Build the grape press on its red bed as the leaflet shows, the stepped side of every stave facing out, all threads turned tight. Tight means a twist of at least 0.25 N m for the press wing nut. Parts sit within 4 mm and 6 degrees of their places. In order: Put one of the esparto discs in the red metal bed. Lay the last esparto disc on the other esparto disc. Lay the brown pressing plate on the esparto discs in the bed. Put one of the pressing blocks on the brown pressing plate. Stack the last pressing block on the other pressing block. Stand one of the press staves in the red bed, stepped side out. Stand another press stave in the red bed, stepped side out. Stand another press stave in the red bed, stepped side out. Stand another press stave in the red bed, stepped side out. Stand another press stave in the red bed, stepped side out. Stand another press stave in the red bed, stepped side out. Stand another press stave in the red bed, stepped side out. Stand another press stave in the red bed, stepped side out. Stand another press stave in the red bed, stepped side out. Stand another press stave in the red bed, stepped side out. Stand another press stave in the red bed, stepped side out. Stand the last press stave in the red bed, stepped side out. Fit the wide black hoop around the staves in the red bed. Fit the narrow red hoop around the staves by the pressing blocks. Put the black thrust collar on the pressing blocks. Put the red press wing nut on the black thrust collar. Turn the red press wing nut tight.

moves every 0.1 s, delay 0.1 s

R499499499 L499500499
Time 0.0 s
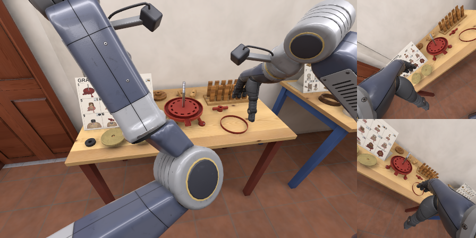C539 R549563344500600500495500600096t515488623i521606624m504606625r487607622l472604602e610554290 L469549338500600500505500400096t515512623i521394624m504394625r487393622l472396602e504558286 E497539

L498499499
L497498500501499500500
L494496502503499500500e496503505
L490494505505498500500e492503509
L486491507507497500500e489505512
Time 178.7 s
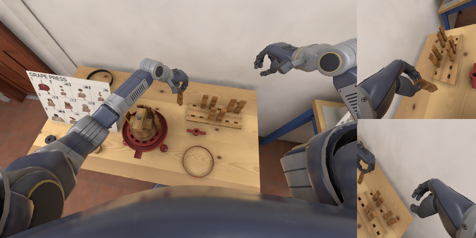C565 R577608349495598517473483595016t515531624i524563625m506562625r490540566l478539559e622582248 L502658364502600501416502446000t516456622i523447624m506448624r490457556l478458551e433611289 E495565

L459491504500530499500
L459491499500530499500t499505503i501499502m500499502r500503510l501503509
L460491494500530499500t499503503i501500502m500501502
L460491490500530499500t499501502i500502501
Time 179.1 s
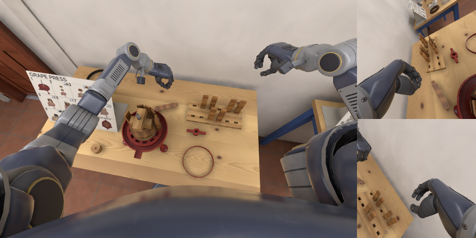C565 R577608349495598517473483595016t515531624i524563625m506562625r490540566l478539559e622581248 L484654366503600500401503488000t515457623i524446625m506448625r490459561l479460556e427604294 E495565

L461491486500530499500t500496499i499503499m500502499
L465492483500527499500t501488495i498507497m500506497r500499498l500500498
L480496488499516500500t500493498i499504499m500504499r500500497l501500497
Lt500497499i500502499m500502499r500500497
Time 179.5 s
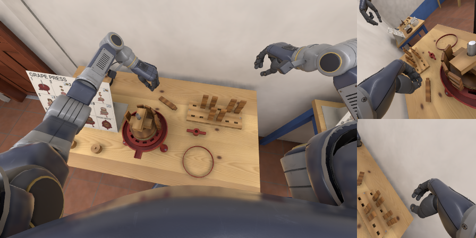C565 R577608349495598517473483595016t515531624i524563625m506562625r490540566l478539559e622581248 L469651361506600499404506528000t516456624i524448625m506450625r490459564l479461558e424598298 E495565

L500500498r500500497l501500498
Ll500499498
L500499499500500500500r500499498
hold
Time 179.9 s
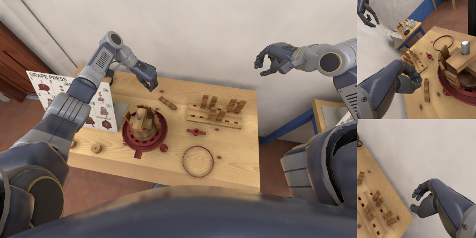C565 R577608349495598517473483595016t515531624i524563625m506562625r490540566l478539559e622581248 L468651360505600498405505530000t516457624i524448625m506449625r490460561l479460555e424597299 E495565

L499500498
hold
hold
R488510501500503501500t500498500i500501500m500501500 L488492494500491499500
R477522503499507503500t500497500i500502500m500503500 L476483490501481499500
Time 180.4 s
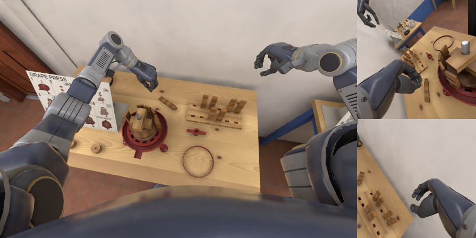C565 R577608349495598517473483595016t515531624i524563625m506562625r490540566l478539559e622581248 L469651360505600498405505530000t516457624i524448625m506449625r490459560l479460555e424597299 E495565

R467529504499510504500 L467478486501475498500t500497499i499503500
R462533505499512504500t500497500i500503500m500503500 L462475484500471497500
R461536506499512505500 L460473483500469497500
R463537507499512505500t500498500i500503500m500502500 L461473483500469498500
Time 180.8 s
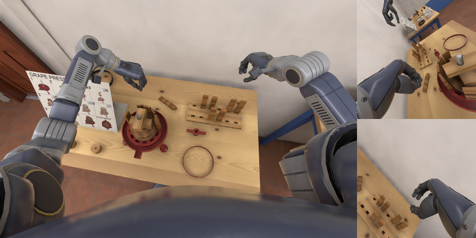C565 R565621352491598516487483598022t515528624i524565625m506566625r490540566l478539559e616593255 L456642356508600501400508494000t516457624i524448626m506449625r490459560l479460555e412606283 E495565

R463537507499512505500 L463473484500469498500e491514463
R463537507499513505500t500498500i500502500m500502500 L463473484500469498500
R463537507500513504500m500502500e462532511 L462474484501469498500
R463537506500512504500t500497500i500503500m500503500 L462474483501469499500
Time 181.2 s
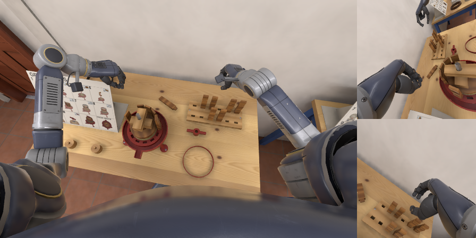C565 R548638356486598516507485599027t515526624i524568625m506568625r490540566l478539559e601610261 L439630349510599506415512449000t516457624i524449626m506449625r490459560l479460555e408614266 E495565

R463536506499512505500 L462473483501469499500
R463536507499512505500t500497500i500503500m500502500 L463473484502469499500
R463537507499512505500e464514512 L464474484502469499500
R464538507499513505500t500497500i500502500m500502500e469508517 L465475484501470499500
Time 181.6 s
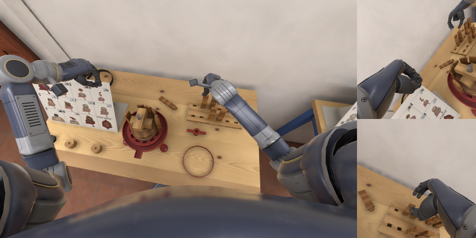C565 R531654359482597517526488596033t515523624i524571625m506571625r490540566l478539559e584621265 L422618343507599514449515415000t516457624i524449626m506449625r490459560l479460555e411618256 E495565

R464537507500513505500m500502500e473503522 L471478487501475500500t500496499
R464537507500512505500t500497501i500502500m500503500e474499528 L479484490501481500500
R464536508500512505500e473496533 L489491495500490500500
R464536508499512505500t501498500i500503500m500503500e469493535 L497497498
